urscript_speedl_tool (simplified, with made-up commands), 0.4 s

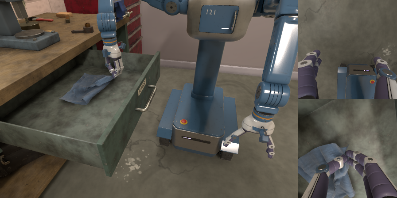R -174 405 766, 0 100 1, 81 0 -59, 0, tips 0 -7 146, 12 5 147, -12 5 148. L 352 546 427, -2 100 -5, -96 -1 30, 126, tips 0 75 145, 12 -74 147, -12 -74 147. Camera 1085, -2 59 81, 100 3 0

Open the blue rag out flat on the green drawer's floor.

right: speedl(in_tool([0.005, -0.010, -0.007, 0.01, 0.07, -0.11]), a=5)
right: rq_move(255)
right: set_thumb([0.000, 0.000, 0.000])
right: set_index([0.000, 0.000, 0.000])
right: set_middle([0.000, 0.000, 0.000])
left: speedl(in_tool([0.000, 0.000, 0.000, 0.00, 0.00, 0.00]), a=5)
left: rq_move(0)
left: set_thumb([0.000, 0.000, 0.000])
left: set_index([0.000, 0.000, 0.000])
left: set_middle([0.000, 0.000, 0.000])
